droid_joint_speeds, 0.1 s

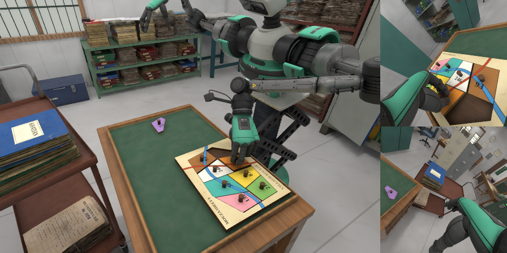R joints 130 78 -74 115 -89 97 -143, 443 -313 334, 0 0 -100, 100 0 0, 96, tips 15 -12 123, 21 106 124, 4 106 125, -13 107 122, -28 104 102. L joints 123 65 -121 131 58 -97 128, 444 293 40, 3 0 -100, -47 -88 -2, 4, tips 16 -36 125, 23 -52 125, 7 -58 126, -10 -40 62, -21 -40 56. Torso joints 187. Base. Camera 794 653 489, -39 -73 -56, -88 47 -1

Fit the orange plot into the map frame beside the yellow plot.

[0.00, 0.00, 0.00, -0.01, 0.00, -0.01, -0.01, 0.00, 0.000, 0.000, 0.000, 0.000, 0.000, 0.000, 0.000, 0.000, 0.000, 0.000, 0.000, 0.000, 0.000, 0.000, 0.000, -0.03, -0.04, 0.00, -0.03, 0.00, 0.01, 0.02, 1.00, 0.000, 0.000, 0.000, 0.000, 0.000, 0.000, 0.000, 0.000, 0.000, 0.000, 0.000, 0.000, 0.000, 0.000, 0.000, 0.000, 0.000, 0.000, 0.00]
